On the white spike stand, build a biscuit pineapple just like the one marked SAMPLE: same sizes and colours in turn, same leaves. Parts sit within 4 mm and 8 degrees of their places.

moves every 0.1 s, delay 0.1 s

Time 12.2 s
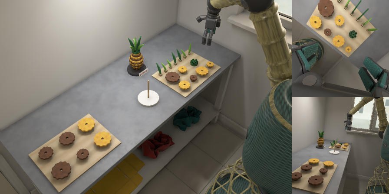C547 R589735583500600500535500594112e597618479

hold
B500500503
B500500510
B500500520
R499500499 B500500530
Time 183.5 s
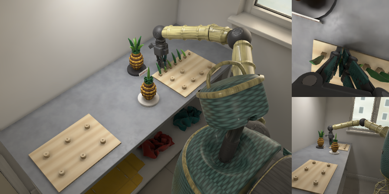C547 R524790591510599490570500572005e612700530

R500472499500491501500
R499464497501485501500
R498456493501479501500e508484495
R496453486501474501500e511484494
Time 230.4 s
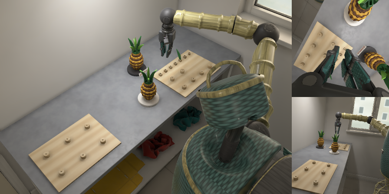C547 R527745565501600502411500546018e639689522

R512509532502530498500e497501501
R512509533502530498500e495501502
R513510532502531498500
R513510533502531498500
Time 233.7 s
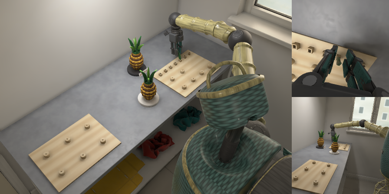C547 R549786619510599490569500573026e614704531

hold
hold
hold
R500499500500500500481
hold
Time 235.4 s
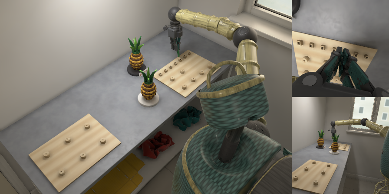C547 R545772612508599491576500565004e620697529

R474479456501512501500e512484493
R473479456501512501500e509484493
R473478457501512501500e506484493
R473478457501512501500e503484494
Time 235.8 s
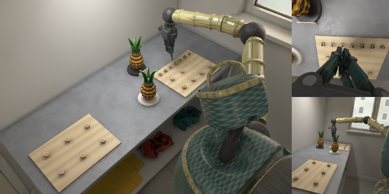C547 R533763593505600493586500550004e625690526

R473479457501512501500e502484494
R473479456501512501500e499484494
R473480456501512501500e497484494
R472479456501512501500e494481493
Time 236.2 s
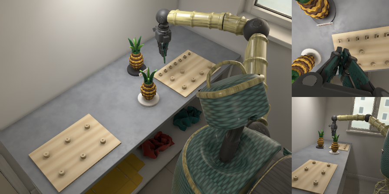C547 R522754575502600495594500534004e626682523

R472479456501512501500e491480493
R473479457501512500500e490481493
R475480459501511500500e488481493
R477483462501510500500e488481493
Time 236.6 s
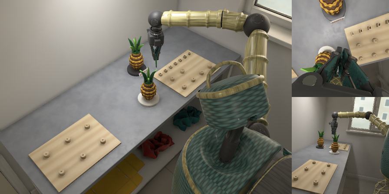C547 R510745556500600498599500516004e623674520

R480486469501509501500e489484494
R485491477501507501500e491489496
R492496487500504500500
R497499495
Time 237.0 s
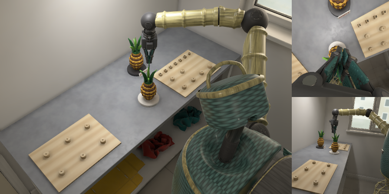C547 R501739542499600500600500503004e618667517

hold
hold
R501504495500500500500
R501509492501501500500
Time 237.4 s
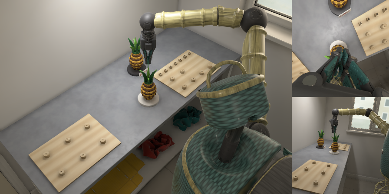C547 R501739541500600500600500502004e617666517

R501511493
R501511495500501499500
R501510497
R500507499
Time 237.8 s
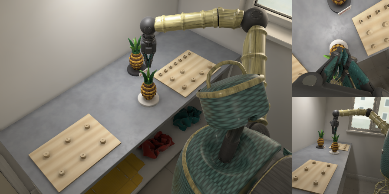C547 R501743538500600501600500500004e617666517

R500504500
R500503500
hold
hold
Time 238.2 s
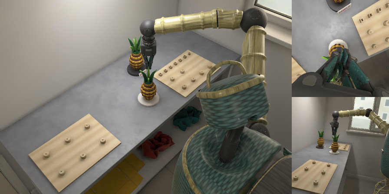C547 R501746538501600500600499500004e617667517

hold
hold
R499502499500499500500
R498504499500498500500
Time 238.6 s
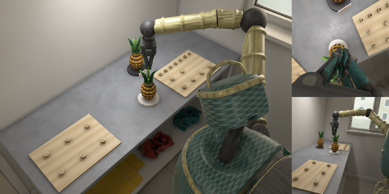C547 R501746538501600500600499500004e617667517

R498504499501496500500e500505502
R498502499501495500500
R498502499501494500500
R497502498502494501500
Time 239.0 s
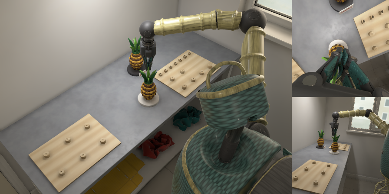C547 R501747538501600501600499505004e617668518

R498501497503497501500
R500500497504500500500
R501500498503501500500
hold
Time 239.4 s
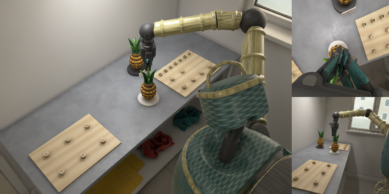C547 R500748537500600505599500510004e617668517

hold
hold
hold
hold
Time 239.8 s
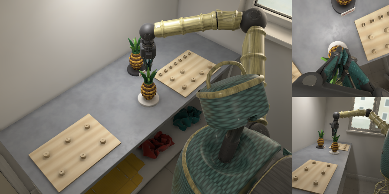C547 R500748537500600506600500510004e617667517

hold
hold
hold
hold
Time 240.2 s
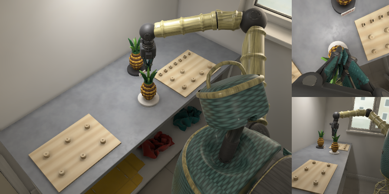C547 R500748537500600506600500510004e617667517

R499500500500500500512
hold
R500499499
R500499499
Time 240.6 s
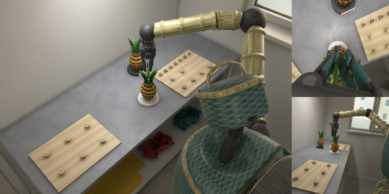C547 R500748537500600506600500510018e617667517

R500496499
R500489500
R500478500e502494497
R500466499e503491495
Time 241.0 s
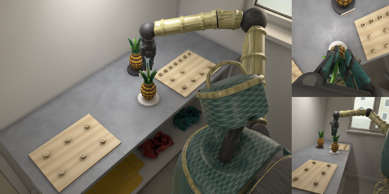C547 R500745537499600506600500510018e617666517

R502460495e506488492
R508458485e511487490
R515465474499500500500e518489489
R522480463498500500500e524494491
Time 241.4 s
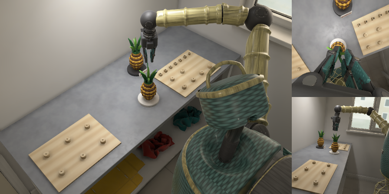C547 R503728533499600506600500510018e620662514

R525493457497500499500e527499493
R526498455497500499500e527500493
R525499456497500500500e527502493
R524498458497500500500e525502493
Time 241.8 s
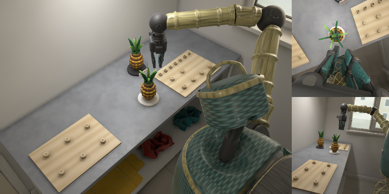C547 R513725515499600503600500510018e632660510

R520499466e519503495
R514500476498500499500
R508500485
hold
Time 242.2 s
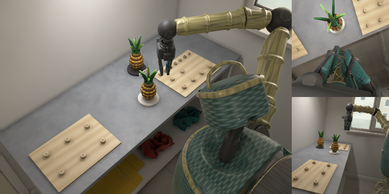C547 R521724502499600501600501510018e641661507

hold
hold
hold
R500500499500500500540
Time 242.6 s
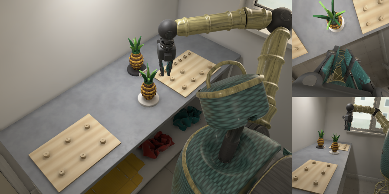C547 R521724501500600500600500510018e641661507

R500500499500500500540
R500500500500500500540
R500500500500500500540
R499500499500500500540
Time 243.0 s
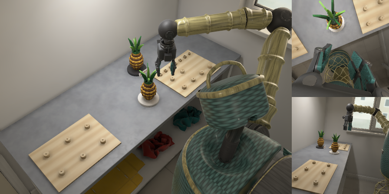C547 R522724501499600500600500510063e641661507

R499500499500500500540
hold
hold
hold
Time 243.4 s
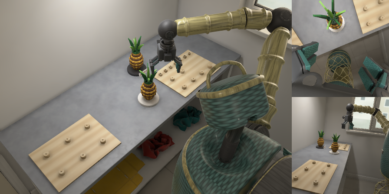C547 R521724501499600500600501510112e641661507

hold
hold
hold
hold
